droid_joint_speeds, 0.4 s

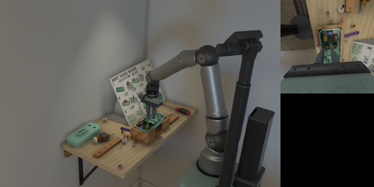R joints 18 13 8 117 -2 50 81, 454 -82 138, 0 0 -100, 100 -1 0, 22. Torso joints 529. Base. Camera -376 1331 1080, 48 -75 -44, -83 -55 4

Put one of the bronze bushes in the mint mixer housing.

[-0.22, -0.11, 0.09, -0.24, -0.01, 0.36, 0.31, 0.78, 0.000, 0.000, 0.000, 0.000]
